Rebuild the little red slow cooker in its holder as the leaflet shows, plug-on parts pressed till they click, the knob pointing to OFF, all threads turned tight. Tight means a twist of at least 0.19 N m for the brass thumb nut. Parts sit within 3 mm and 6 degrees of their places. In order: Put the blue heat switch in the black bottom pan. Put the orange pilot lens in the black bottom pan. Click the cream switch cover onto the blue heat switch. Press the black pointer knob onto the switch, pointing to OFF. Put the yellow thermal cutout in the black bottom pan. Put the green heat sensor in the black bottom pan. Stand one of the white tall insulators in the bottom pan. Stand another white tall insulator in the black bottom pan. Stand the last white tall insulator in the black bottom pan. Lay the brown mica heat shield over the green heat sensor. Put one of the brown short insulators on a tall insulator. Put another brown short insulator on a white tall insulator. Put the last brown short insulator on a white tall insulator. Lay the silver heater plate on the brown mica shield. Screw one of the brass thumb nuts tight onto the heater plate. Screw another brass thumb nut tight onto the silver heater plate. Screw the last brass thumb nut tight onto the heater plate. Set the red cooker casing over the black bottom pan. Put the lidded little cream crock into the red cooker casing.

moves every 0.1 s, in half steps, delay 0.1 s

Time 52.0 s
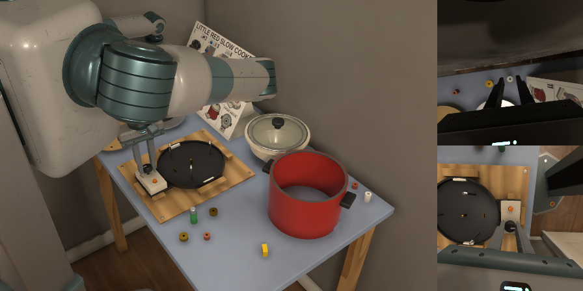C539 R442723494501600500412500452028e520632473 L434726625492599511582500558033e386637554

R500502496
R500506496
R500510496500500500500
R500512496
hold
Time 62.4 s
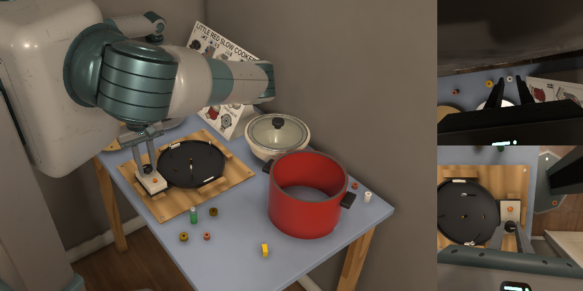C539 R442724495502600501411503454028e519634473 L434726625492599511582500558033e386637554

hold
R492504488496500502500
R495504489496502502500
R496504493496504502500
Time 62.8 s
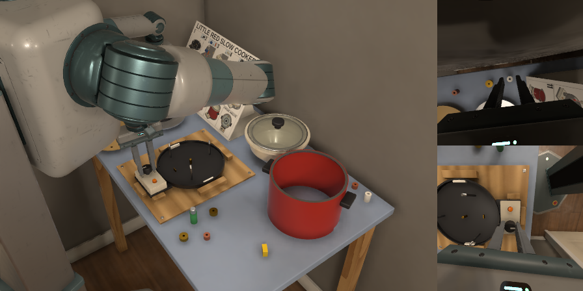C539 R442724494503600502411503454028e519634473 L434726625492599511582500558033e386637554

R499502494496506502500
R503504496
R504504498
R504504500
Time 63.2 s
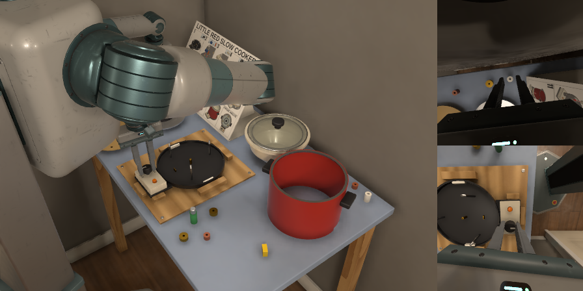C539 R442724494502600501410503456028e519634472 L434726625492599511582500558033e386637554

R504504500498500501500
R505504502500498500500
R505504502500496500500
R504504500
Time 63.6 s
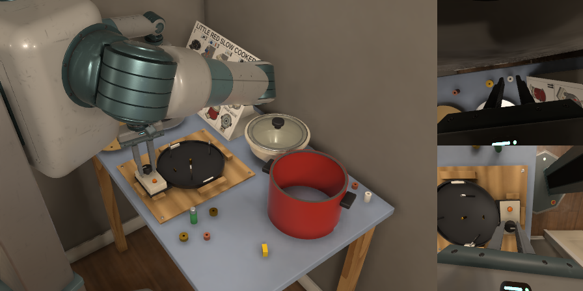C539 R442724494501600500410501456028e520634472 L433726625492599511581500558033e386637554

R502504499
R500504500
R498504501
hold
R496504502
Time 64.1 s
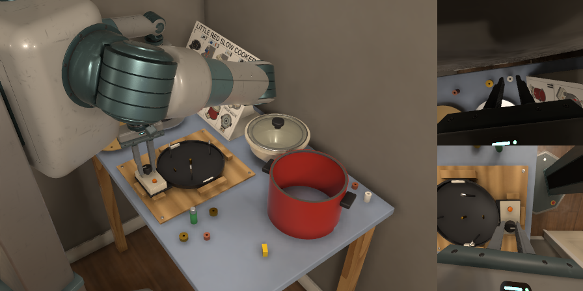C539 R442724494501600500411501455028e519634472 L434726625492599511582500558033e386637554

R493504504
R491504505 L498498496
hold
R488504506
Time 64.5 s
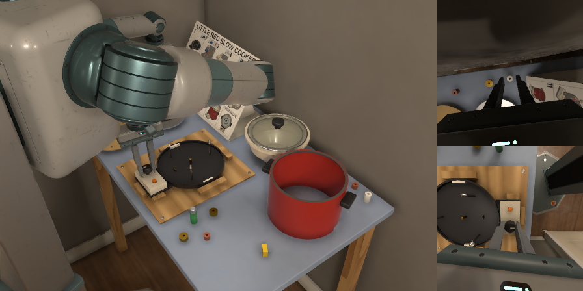C539 R442724494502600500411502455028e519634473 L434726625492599511582500558033e386637554

R488502506
R489502505
R492502502502502504500
R496502500502504504500
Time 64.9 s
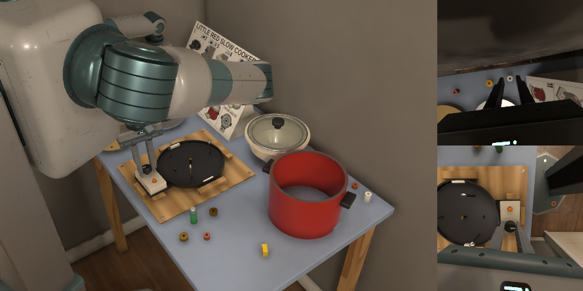C539 R442724494503600499411502455028e518634473 L434726625492599511582500558033e386637554

R499502498
R502502495501506502500
R504502494501504502500
R505502493
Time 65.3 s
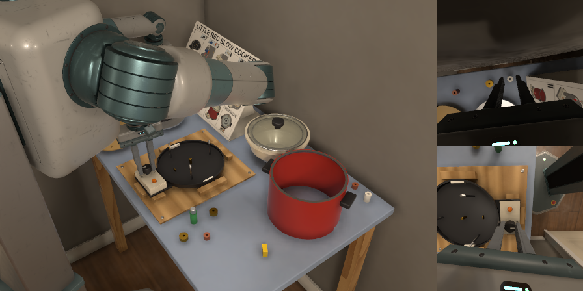C539 R442724494502600500410502456028e519634472 L434726625492599511581500558033e386637554

R505502493500500500500
R505502493500496500500
R505504493499494498500
R504504495499494498500
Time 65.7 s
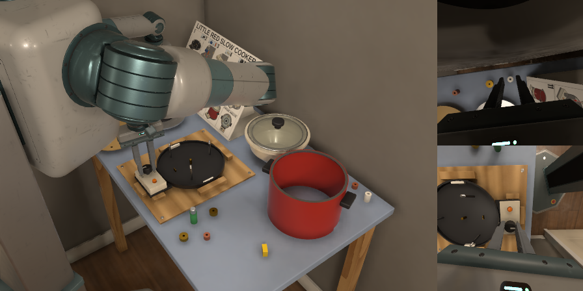C539 R442724494501600501410501456028e520634472 L433726625492599511581500558033e386637554

R504504498
hold
R503504501
R504504503499498498500
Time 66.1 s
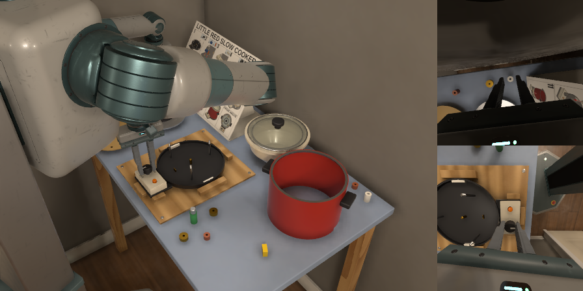C539 R442724494501600501411501455028e520634472 L433726625492599511582500558033e386637554

R505506504
R505504506
R506504508
R505504511
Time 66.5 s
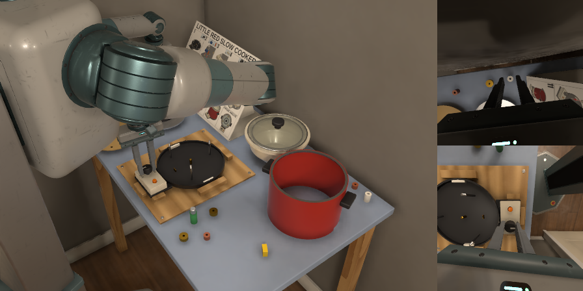C539 R442724494501600500411501454028e520634472 L434726625492599511582500558033e386637554

hold
hold
hold
hold
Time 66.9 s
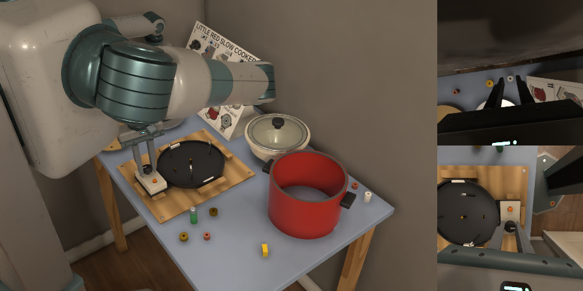C539 R442724494501600499411500454028e519634472 L434726625492599511582500558033e386637554

R505508511
R505514511
R505518511
R505522511
R505526511
R505530511
R505534511
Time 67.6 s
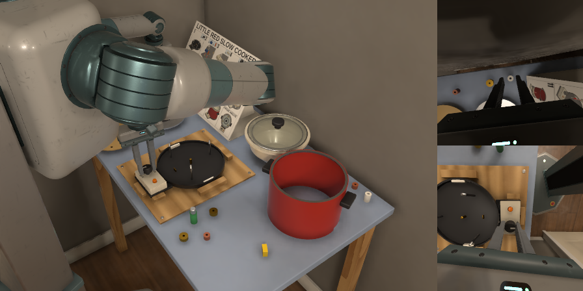C539 R442724494501600499411500454029e519634472 L434726624492599511582500558033e387637554

R506536508
R506536508
R508536507
hold
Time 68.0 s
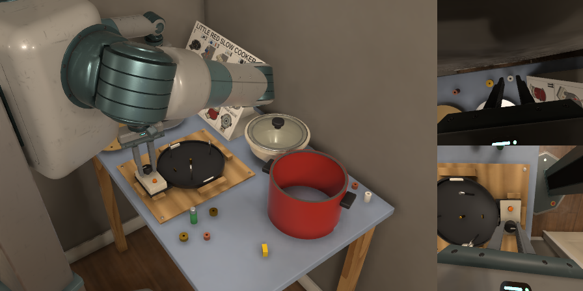C539 R442726495501600499411501454029e519635472 L434726625492599511582500558033e387637554

hold
hold
R507516505
R507508505501500497513
